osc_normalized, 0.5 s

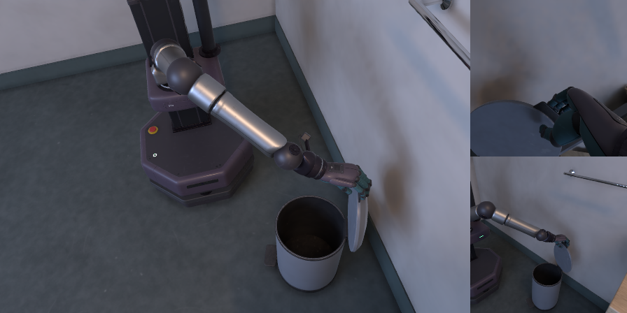R 658 465 598, 24 36 -90, 27 87 42, 23, tips 15 29 124, 21 67 126, 4 67 125, -12 68 122, -27 70 110. Camera 1175 122 1547, -61 3 -79, 19 98 -11

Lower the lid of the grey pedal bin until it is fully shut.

[-0.187, -0.554, -0.161, 0.244, 0.041, 0.002, 0.41, 0.001, -0.007, -0.002, 0.001, 0.018, -0.002, 0.000, 0.006, 0.000, 0.000, 0.007, 0.001, 0.000, 0.000, 0.000]
